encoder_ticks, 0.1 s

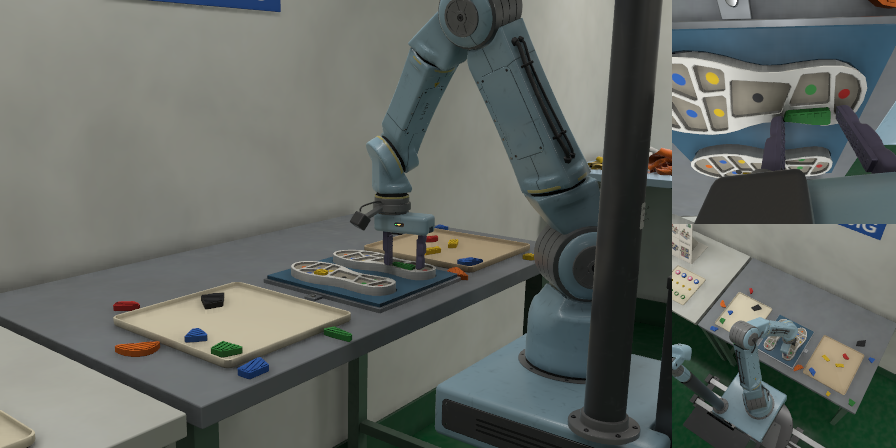R joints -43 20 -49 131 14 44 43, 410 14 44, -1 0 -100, -98 -20 1, 52. Torso joints 389. Base. Camera -365 1087 382, 63 -75 -20, -76 -65 0
1553,2281,1490,3544,2204,2553,2537,52,389,0,0,2048

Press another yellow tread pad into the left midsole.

1554,2280,1490,3544,2204,2553,2537,52,389,0,0,2048
